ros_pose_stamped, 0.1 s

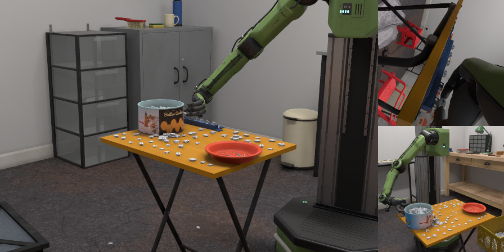R 286 -566 34, 93 -32 -18, 33 94 7, 8, tips 17 30 107, 18 62 109, 6 44 71, -10 41 63. Base. Camera 1832 439 444, -82 -52 -24, -54 84 1
pose: {position: {x: 0.2859, y: -0.5663, z: 0.0336}, orientation: {x: 0.151, y: 0.752, z: -0.081, w: 0.637}}
gripper: {position: 0.0077}
thumb: {thumb_x: 0.0174, thumb_y: 0.0302, thumb_z: 0.1068}
index: {index_x: 0.0177, index_y: 0.0622, index_z: 0.1085}
middle: {middle_x: 0.0062, middle_y: 0.0435, middle_z: 0.0708}
ring: {ring_x: -0.0098, ring_y: 0.0409, ring_z: 0.0629}
base: {forward: 0.0000, left: 0.0000, turn_left: 0.000}

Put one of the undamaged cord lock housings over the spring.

pose: {position: {x: 0.2858, y: -0.5661, z: 0.0335}, orientation: {x: 0.151, y: 0.752, z: -0.081, w: 0.637}}
gripper: {position: 0.0081}
thumb: {thumb_x: 0.0174, thumb_y: 0.0292, thumb_z: 0.1068}
index: {index_x: 0.0177, index_y: 0.0632, index_z: 0.1085}
middle: {middle_x: 0.0062, middle_y: 0.0436, middle_z: 0.0707}
ring: {ring_x: -0.0097, ring_y: 0.0410, ring_z: 0.0633}
